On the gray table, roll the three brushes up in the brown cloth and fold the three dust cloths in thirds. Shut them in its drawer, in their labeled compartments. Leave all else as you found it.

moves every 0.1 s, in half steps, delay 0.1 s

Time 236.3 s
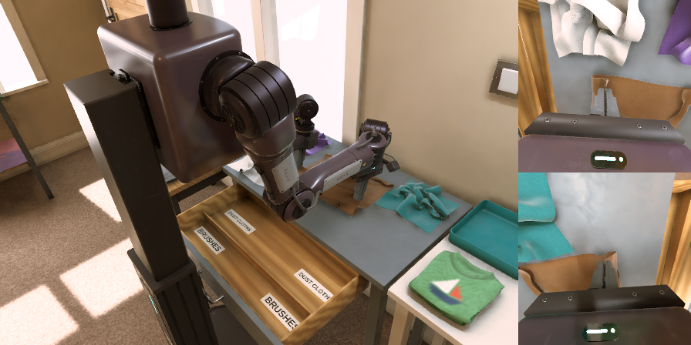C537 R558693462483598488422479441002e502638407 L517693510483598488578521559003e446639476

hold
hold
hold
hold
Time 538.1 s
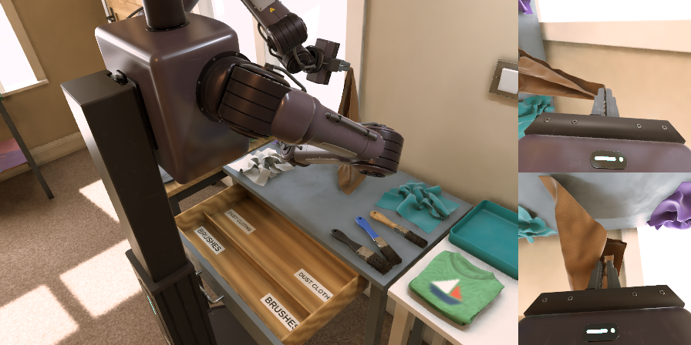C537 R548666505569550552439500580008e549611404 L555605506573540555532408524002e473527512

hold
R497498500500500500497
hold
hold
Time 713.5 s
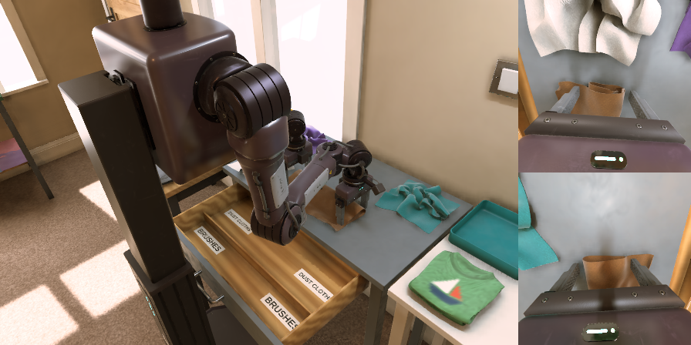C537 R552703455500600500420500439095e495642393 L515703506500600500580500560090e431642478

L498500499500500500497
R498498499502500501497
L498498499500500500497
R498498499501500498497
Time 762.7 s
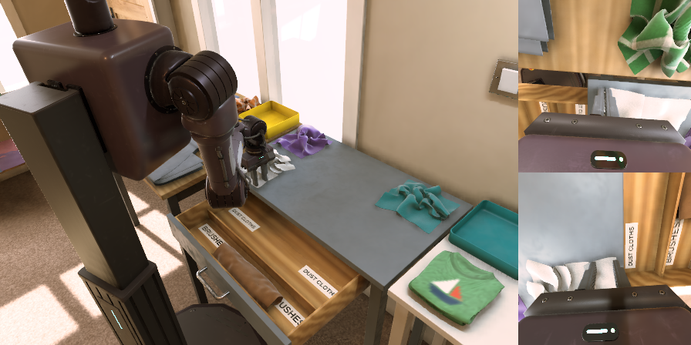C537 R483703505500600500420500440030e467641422 L457704537501600500580499560002e388639483

R499500498500500500503
R499500498500500500503
R499498498500500500503
R499498498500500500503
R501498497500500500495
R501500497
R499502498
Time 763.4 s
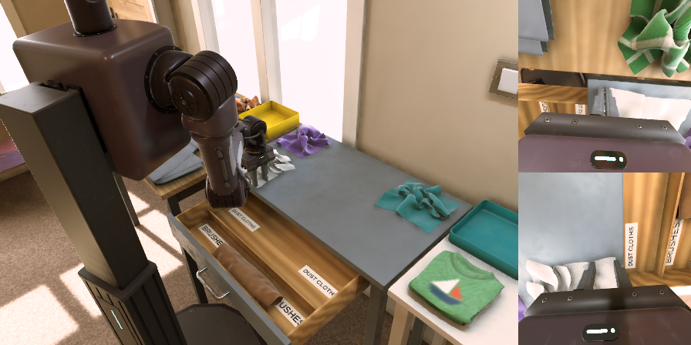C537 R483703505500600500420500440033e467641422 L457704537501600500580499560002e388639483

R500502500500500500505
R500502500
hold
R499502498
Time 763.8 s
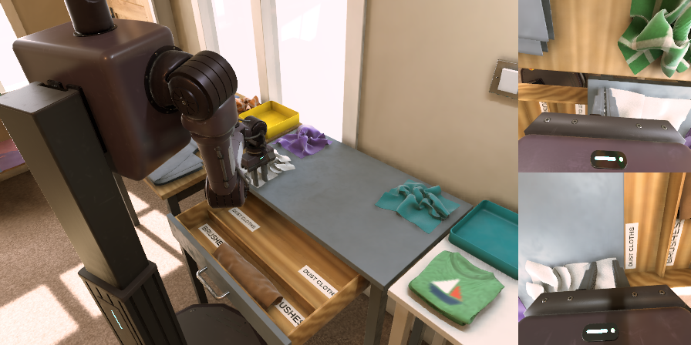C537 R483703505500600500420500440028e467641422 L457704537501600500580499560002e388639483

hold
R499502498
hold
R500504496
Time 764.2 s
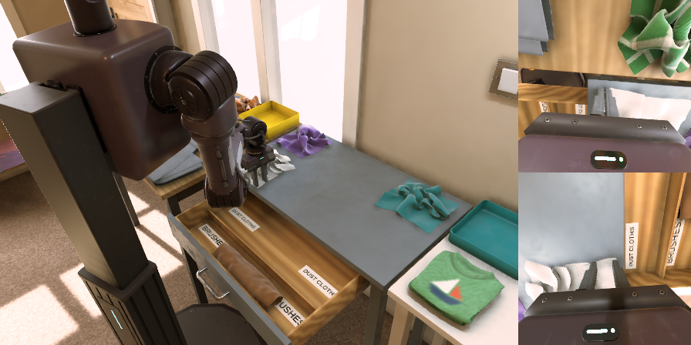C537 R483704505500600500420500440028e466641422 L457704537501600500580499560002e388639483

hold
hold
hold
R499504498498500501497
R499504498498500501496
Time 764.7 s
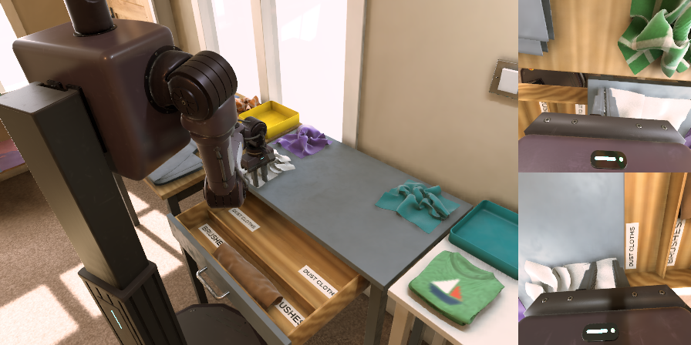C537 R483704505500600500420500440028e466641422 L457704537501600500580499560002e388639483

R498504497500500500508
hold
R501504497498500501497
R501504497
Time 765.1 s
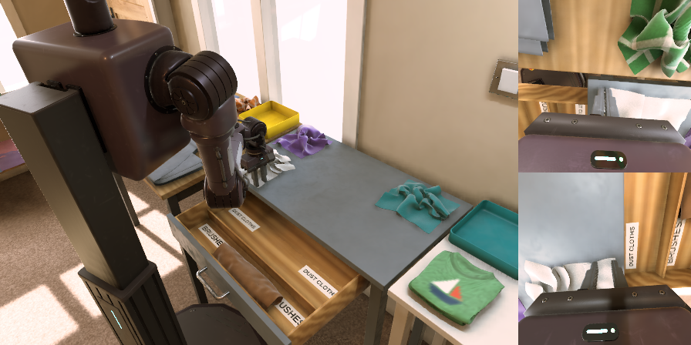C537 R483704505500600500420500440026e466641422 L457704537501600500580499560002e388639483

hold
R501504497500500500500
R500504496500500500497
hold
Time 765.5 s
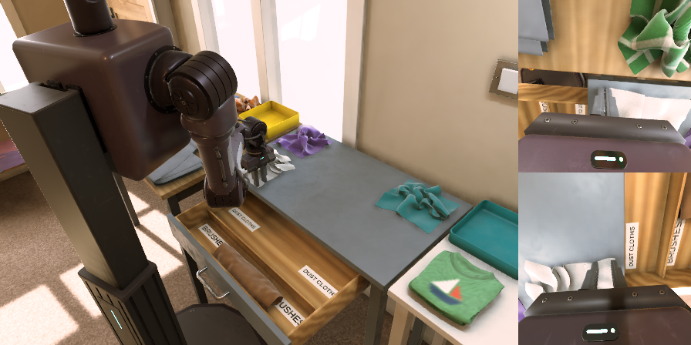C537 R483704505500600500420500440020e466641422 L457704537501600500580499560002e388639483

R500504496498500501497
hold
R501504497500500500497
hold
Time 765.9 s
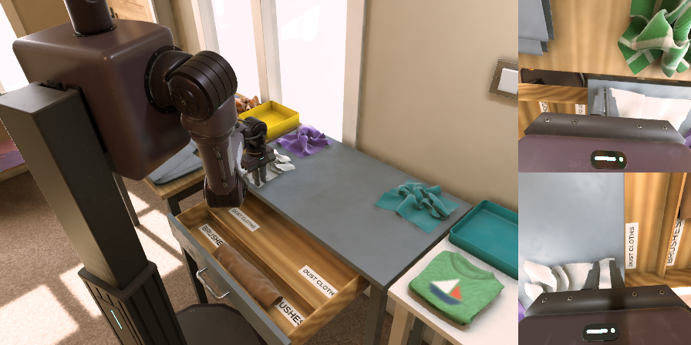C537 R483704505500600500420500440014e466641422 L457704537501600500580499560002e388639483

R499504498500500500497
hold
R501504497499500498497
hold
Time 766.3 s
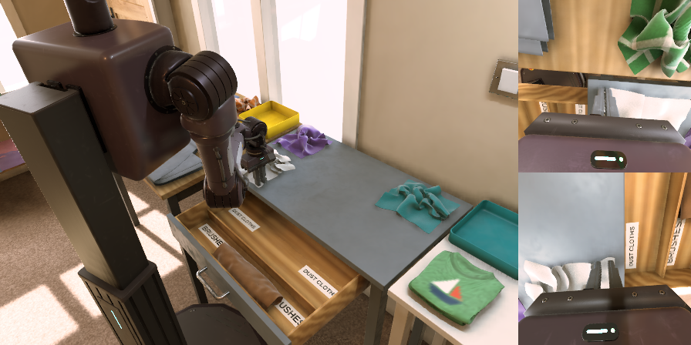C537 R483704505500600500420500440009e466641422 L457704537501600500580499560002e388639483

R500504496500500500497
hold
R501504497498500501497
hold
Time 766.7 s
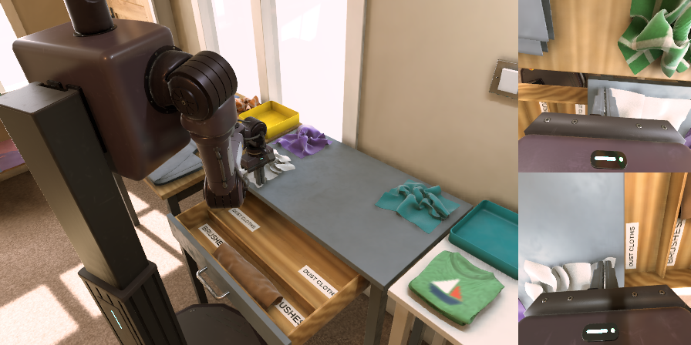C537 R483704505500600500420500439000e466641422 L457704537501600500580499560002e388639483

hold
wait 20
R499486498503500498500
R501474497504502495500
R501480497
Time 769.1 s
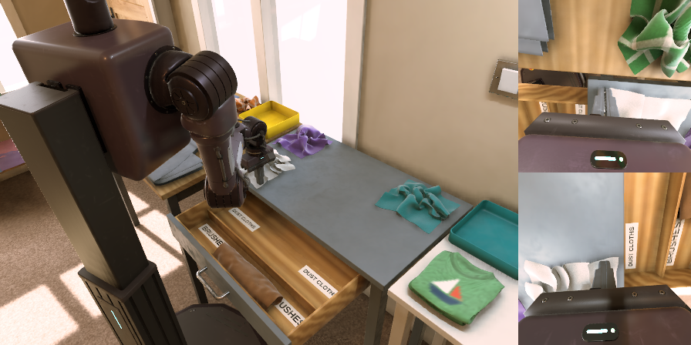C537 R483703505500600500421501439000e467641421 L457704537501600500580499560002e388639483

hold
R499500498 L499498498
hold
R499500498
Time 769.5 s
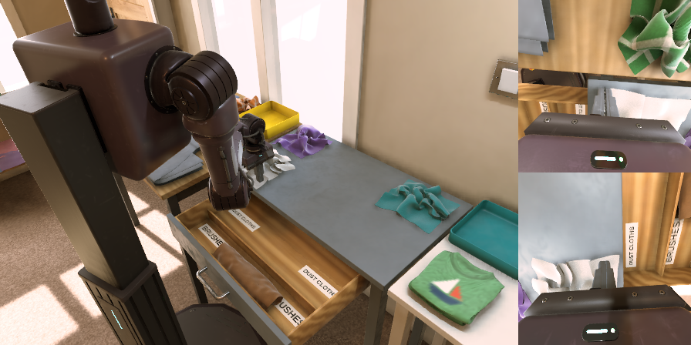C537 R483701505502600501420502440000e469641420 L457704537500600500580500560002e388639483

hold
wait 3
R499498498500500500540
R499496498
hold
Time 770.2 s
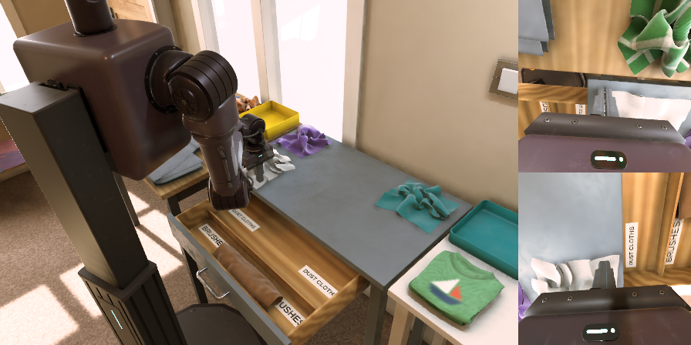C537 R483701505502600501420502440000e469641420 L457704537500600500580500560002e388639483

R498496497
R498494497
hold
R499496498
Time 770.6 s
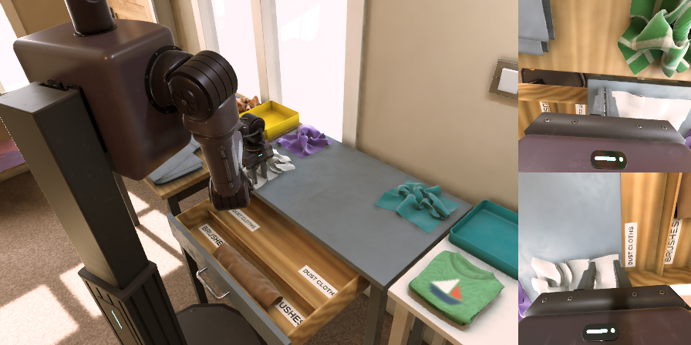C537 R483700505502600501420502440040e469641420 L457704537500600500580500560002e388639483

R499496498
R499494498502498499500
hold
R499498498500500500500
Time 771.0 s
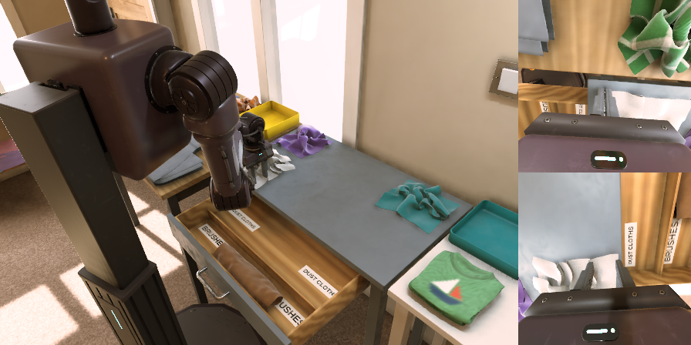C537 R483699505502600502420503440040e470641420 L457704537500600500580500560002e388639483

R499498498
hold
hold
R502504496500500500507
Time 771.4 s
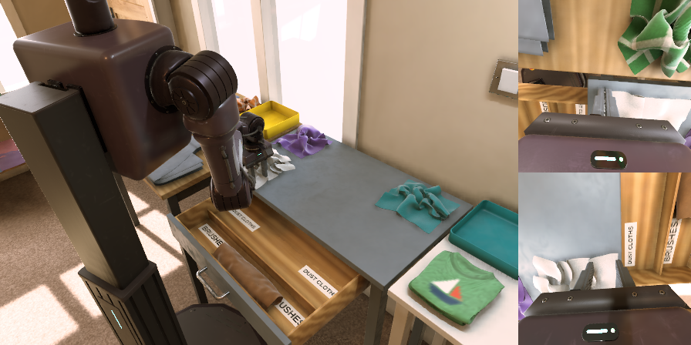C537 R483699505502600501420503440040e470641420 L457704537500600500580500560002e388639483

R505508497
R507510496
R507510496
R505510497
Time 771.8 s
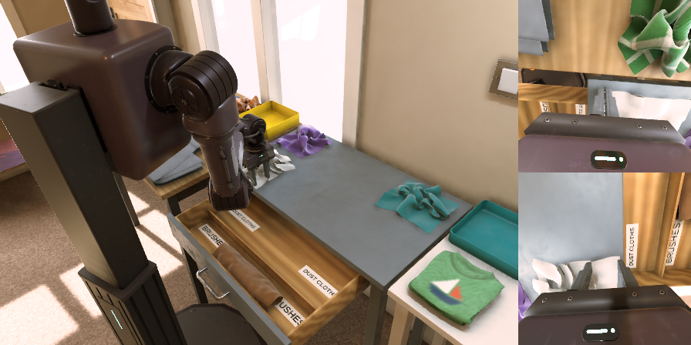C537 R484701504502600501420502440047e469641420 L457704537500600500580500560002e388639483

R505508497
R503504498
hold
hold
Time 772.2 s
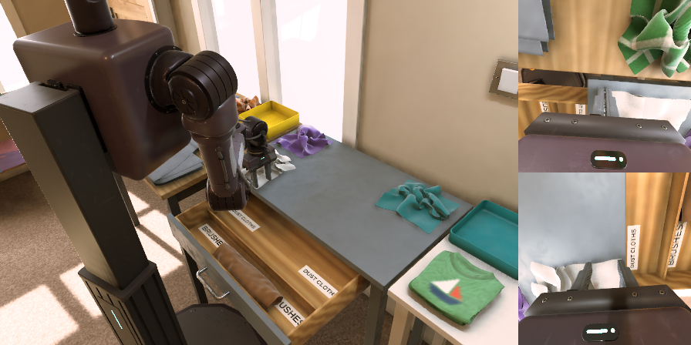C537 R485703504502600501420502440047e467641420 L457704537500600500580500560002e388639483

hold
R501500497
R501502497
R499504498
R499504498
hold
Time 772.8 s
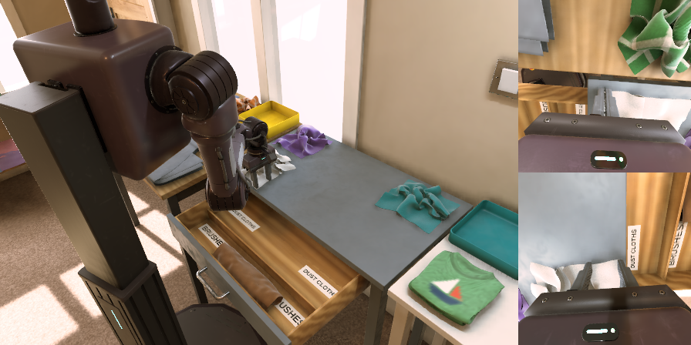C537 R485703504502600501420502440047e467641420 L457704537500600500580500560002e388639483

R499500498
R499502498
hold
R499502498
R501504497
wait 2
R499504498500500500497
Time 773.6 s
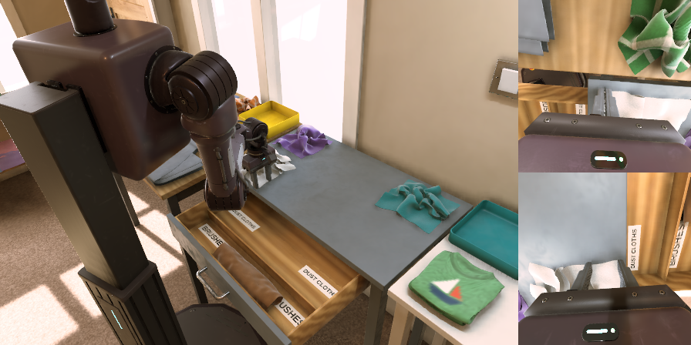C537 R485704504502600502420502440047e466641420 L457704537500600500580500560002e388639483

R499504498500500500496
R501504497502500499508
hold
R499502498
R499502498499500498497
